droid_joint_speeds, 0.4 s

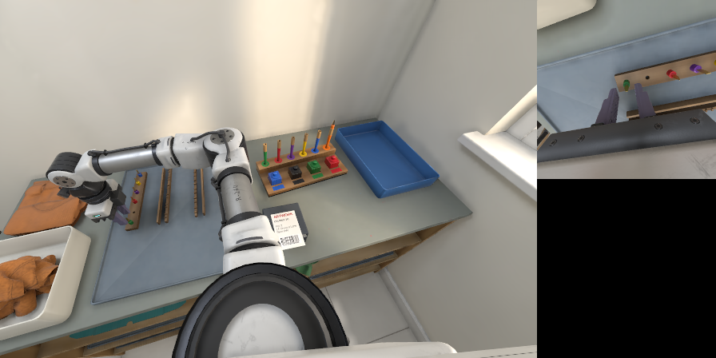R joints -5 87 -94 92 86 -86 -2, 592 426 885, 1 1 -100, 99 15 1, 28. Torso joints 678. Base. Camera 246 -6 1463, 62 -5 -78, -7 -100 0

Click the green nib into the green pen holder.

[-0.01, -0.07, -0.10, -0.03, -0.07, 0.10, -0.01, 0.74, -0.003, 0.000, 0.000, 0.000]
